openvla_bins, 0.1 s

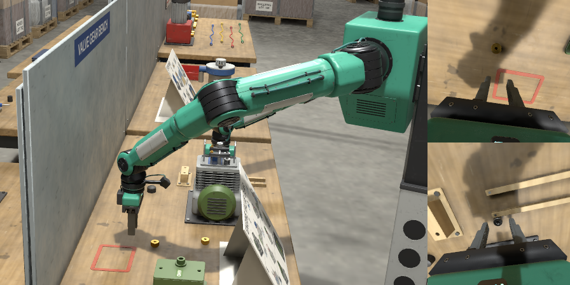R 18 128 2317, -5 94 34, 100 7 -3, 45. L -236 248 1843, -6 94 34, -3 34 -94, 35. Base. Camera 933, 6 -94 -34

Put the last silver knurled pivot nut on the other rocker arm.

128 131 129 128 128 128 105 128 128 128 128 128 128 82 128 128 128
